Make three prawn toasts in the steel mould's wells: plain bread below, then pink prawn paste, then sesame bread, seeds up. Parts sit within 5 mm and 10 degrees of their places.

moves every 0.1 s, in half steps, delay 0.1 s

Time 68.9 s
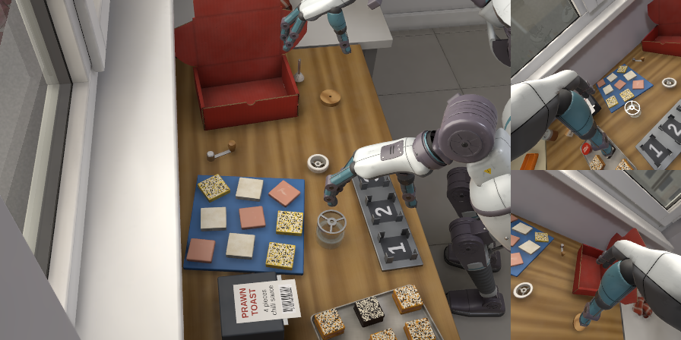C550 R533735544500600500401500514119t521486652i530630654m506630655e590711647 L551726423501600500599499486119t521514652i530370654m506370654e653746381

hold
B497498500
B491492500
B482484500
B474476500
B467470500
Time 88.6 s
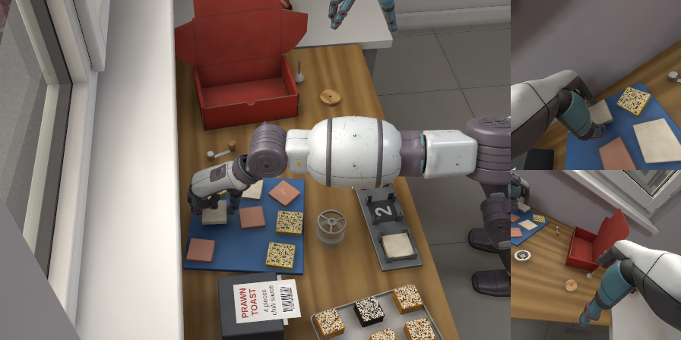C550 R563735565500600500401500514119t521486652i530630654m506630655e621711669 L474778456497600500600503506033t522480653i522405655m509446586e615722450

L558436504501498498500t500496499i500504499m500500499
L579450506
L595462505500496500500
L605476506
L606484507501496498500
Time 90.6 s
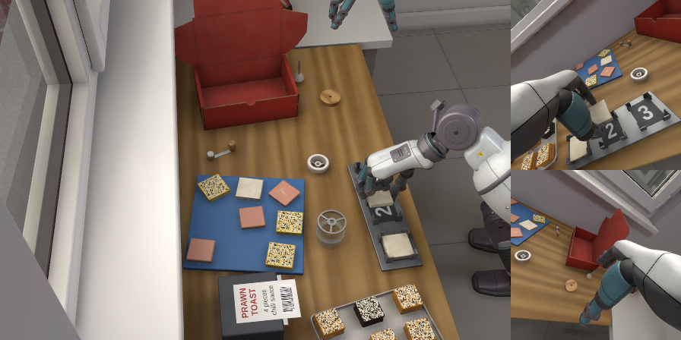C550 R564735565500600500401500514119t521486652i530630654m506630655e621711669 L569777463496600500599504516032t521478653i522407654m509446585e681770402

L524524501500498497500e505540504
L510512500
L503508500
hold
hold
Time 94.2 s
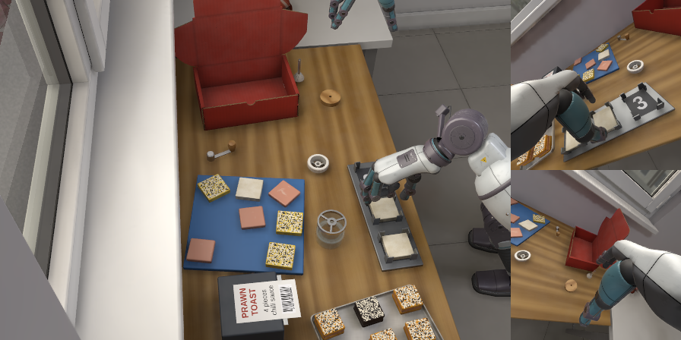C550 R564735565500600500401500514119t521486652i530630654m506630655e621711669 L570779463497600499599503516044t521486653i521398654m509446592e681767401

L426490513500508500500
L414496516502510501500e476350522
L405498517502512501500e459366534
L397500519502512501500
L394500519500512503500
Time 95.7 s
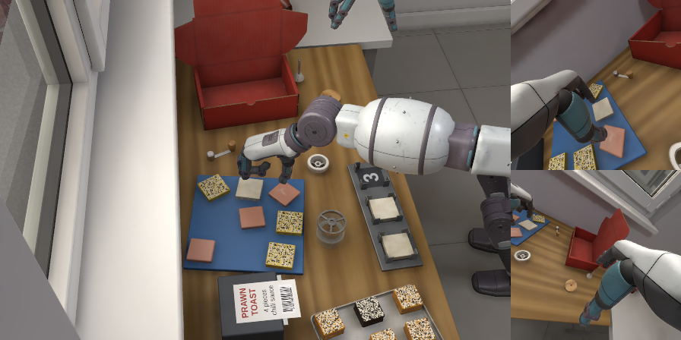C550 R564735565500600500401500514119t521486652i530630654m506630655e621711669 L498778477498600500599502487044t521487653i521398654m509446593e631714438

L475522503500502503500
L490512500
L498506499
L500504500
hold
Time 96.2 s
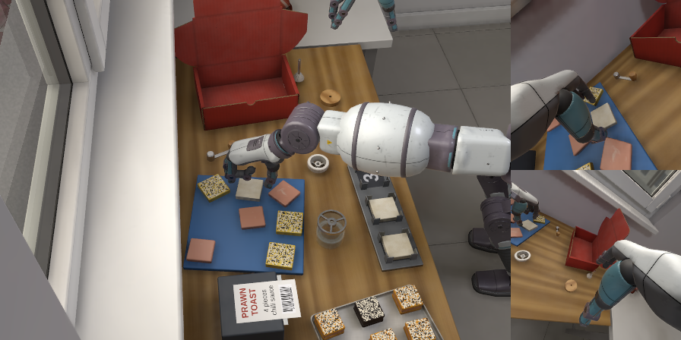C550 R564735565500600500401500514119t521486652i530630654m506630655e621711669 L493782477497600500599503485044t521487653i521398654m509446593e628715439

hold
hold
L502506501
L503514502
L502522501
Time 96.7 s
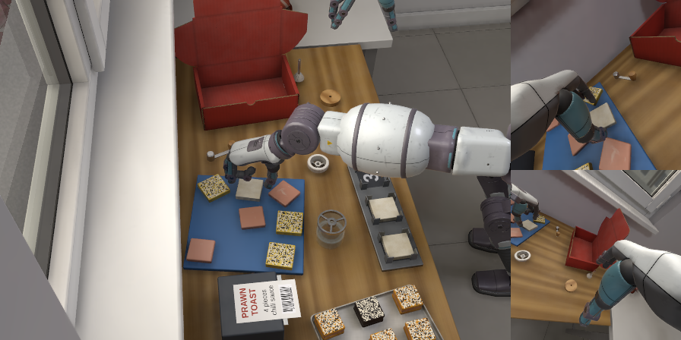C550 R564735565500600500401500514119t521486652i530630654m506630655e621711669 L493784478497600500599503485044t521487653i521398654m509446593e628716439

L500526500
L500520500
L500514500
Lt500500501
hold
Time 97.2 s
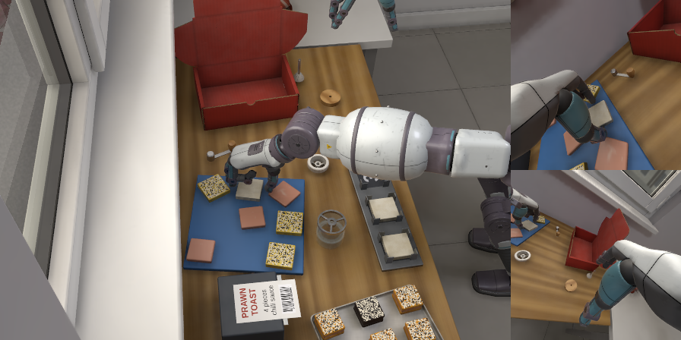C550 R564735565500600500401500514119t521486652i530630654m506630655e621711669 L493787478498600500599502485044t521487653i521398654m509446593e627717439

hold
L500502500i500501500
L502496501502500501500t501496500i500504500m500500499
L502498504t501492499i501508500m500500497
L501502506t501487499i501512500m500501496
L500508503t500501500i500498500m500500502
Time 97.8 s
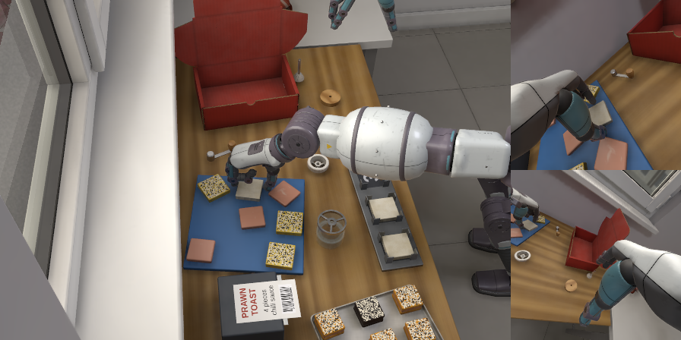C550 R564735565500600500401500514119t521486652i530630654m506630655e621711669 L493787479497600500599503485032t522479653i522407654m509446590e628716439

L499510502
L500510500t500507500i499493500m500499503
Lt500502500
hold
Li500501500
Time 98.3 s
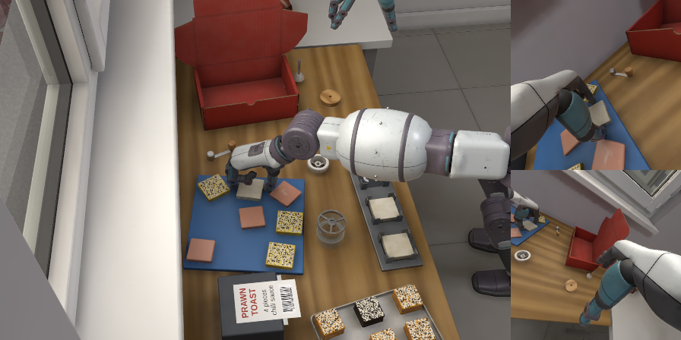C550 R564735565500600500401500514119t521486652i530630654m506630655e621711669 L493788479497600501599503485040t521484653i521400654m509446593e628717439

Lt500497500i500502500
L498500496t500494500i500505500
L498502493t500495500i500505500
L499502494500502500500t500496500i500505500
L500502497t500498500i501502500m500500499
Li500502500m500500496
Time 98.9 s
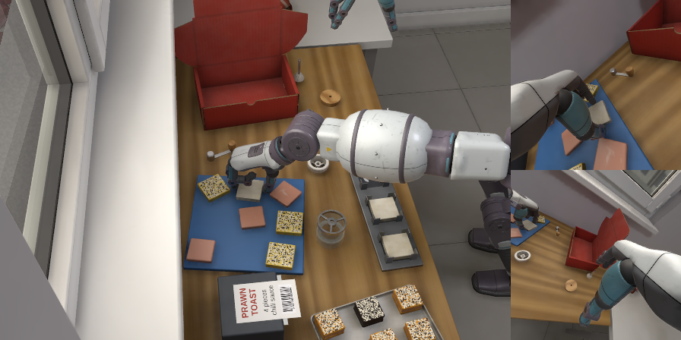C550 R564735565500600500401500514119t521486652i530630654m506630655e621711669 L493788478497600501599503485035t521480653i521404655m509446593e628717438

Lt500496500i500503500
L500500500m500500496
L500494500i500504500m500500496
L500482500
L500468500
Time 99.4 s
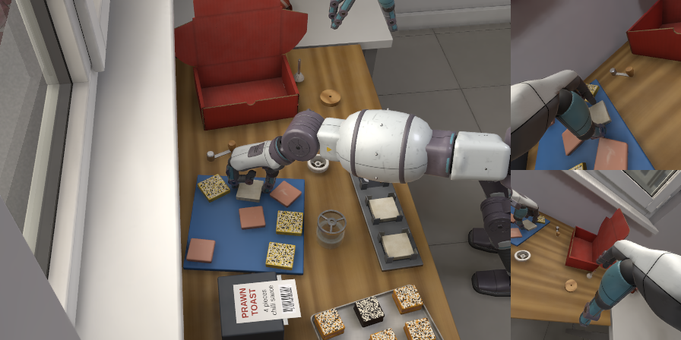C550 R564735565500600500401500514119t521486652i530630654m506630655e621711669 L493787478497600501599503484033t521479653i521405655m509446586e628717438

L507460501500498500500
L518458504
L538464507500496500500t501496499i501504499
L562474508500492500500
L588484510500488500500
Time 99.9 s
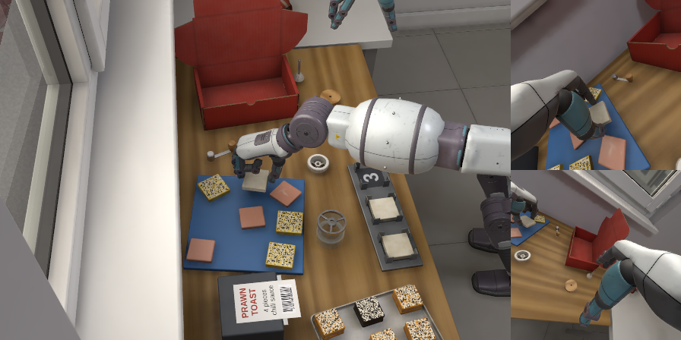C550 R563735565500600500401500514119t521486652i530630654m506630655e621711669 L500778479497600500599503488032t522479653i522406654m509446586e635712435

L606490514498488499500
L615496519500488497500
L615498519501486498500
L616500517501486498500
L616500517500486497500
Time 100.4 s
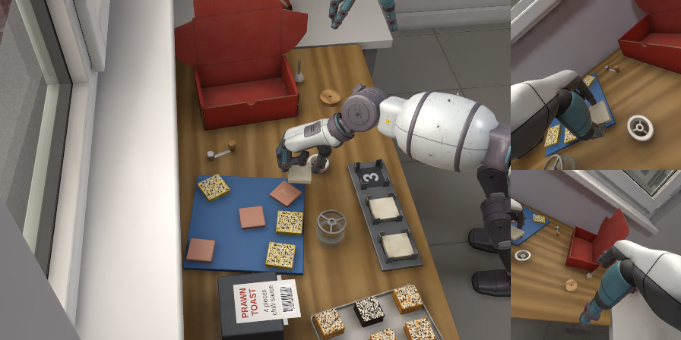C550 R564735565500600500401500514119t521486652i530630654m506630655e621711669 L529776483496600500600504500032t522478653i522406654m509446586e655709423

L616502517500486497500
L615502516500486497500
L615504516501486496500
L607506515499486494500
L589514513498490496500
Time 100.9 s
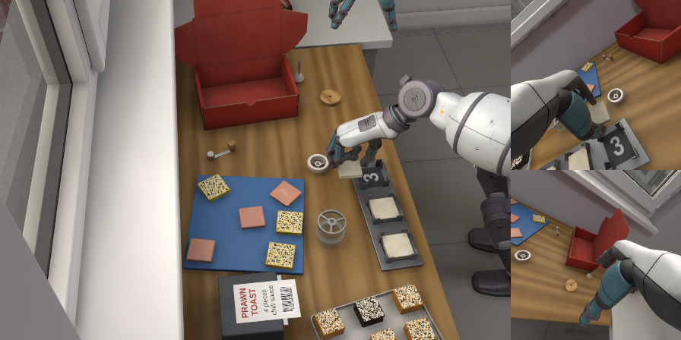C550 R564735565500600500401500514119t521486652i530630654m506630655e621711669 L558777487496600500599504513032t522478653i522406654m509446586e672717412

L567520509500492497500
L541520506
L520514503500498497500
L507508501
L503504500
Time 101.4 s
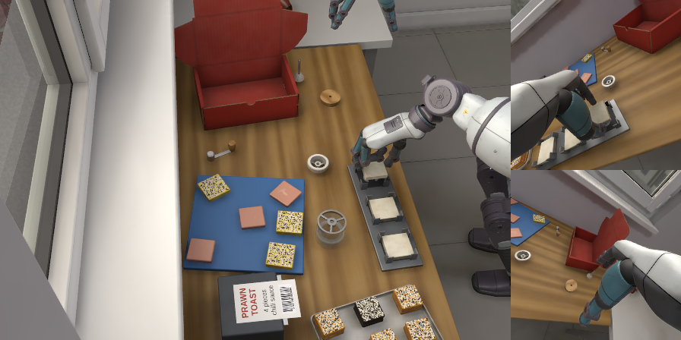C550 R564735565500600500401500514119t521486652i530630654m506630655e621711669 L568781489497600500599503516031t522478653i522406654m509446586e676723409

hold
L500502500
hold
hold
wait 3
L496502502500496500500
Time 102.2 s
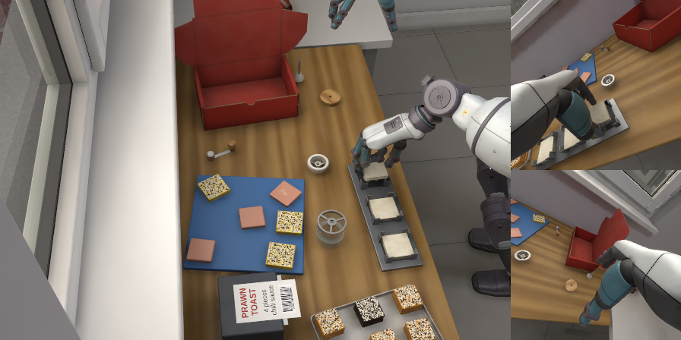C550 R564735565500600500401500514119t521486652i530630654m506630655e621711669 L568781489497600499599503516031t522478653i522406654m509446586e676723409

L495502504500494500500
L496504505
L499506502
L500514500
L501522498
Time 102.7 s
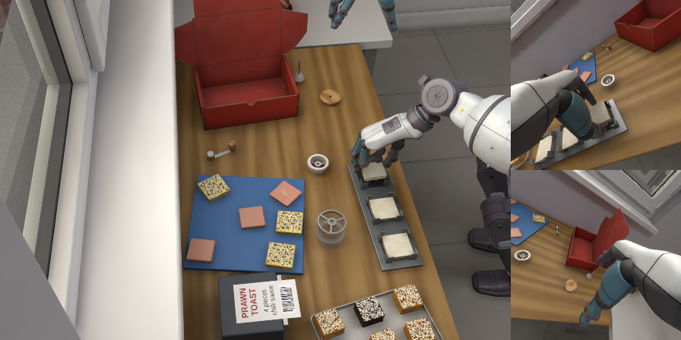C550 R564735565500600500401500514119t521486652i530630654m506630655e621711669 L567783490497600499598503519031t522478653i522406654m509446586e675721410

L500528500
L500530500
L500524500
L502516501
hold
